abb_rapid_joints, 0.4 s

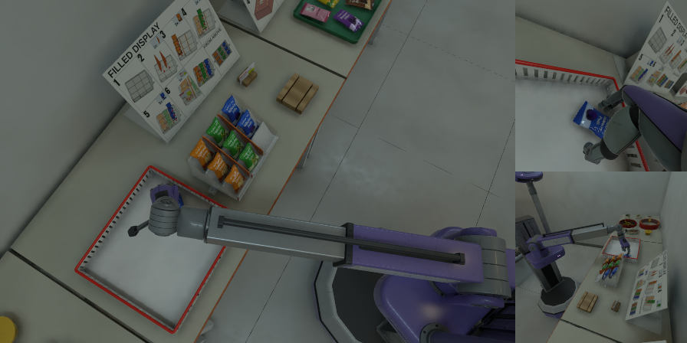R joints -46 97 298 -27 -80 64, 685 551 62, -8 7 -99, 95 -28 -10, 68, tips 15 6 122, 24 89 123, 6 89 123, -8 31 78, -18 33 70. Torso joints 534. Base. Camera 317 501 1097, 27 -21 -94, -60 -80 1
MoveAbsJ [-45.6,96.5,298.1,-26.7,-79.9,63.8], vmax, fine, tool0;
g_MoveTo 68.0;
Set_thumb [15.0,6.0,122.3];
Set_index [23.9,89.1,122.9];
Set_middle [6.3,89.0,122.9];
Set_ring [-8.5,31.4,78.1];
Set_little [-18.3,32.5,70.4];
Set_torso [534.3];
Set_base [0.0,0.0,0.0];

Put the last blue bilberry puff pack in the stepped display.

MoveAbsJ [-44.0,96.6,275.4,-25.8,-72.3,65.8], vmax, fine, tool0;
g_MoveTo 68.1;
Set_thumb [15.0,5.8,122.2];
Set_index [23.8,89.4,123.0];
Set_middle [6.3,89.1,122.9];
Set_ring [-8.5,31.2,77.5];
Set_little [-18.0,32.8,71.1];
Set_base [0.0,-0.1,0.0];
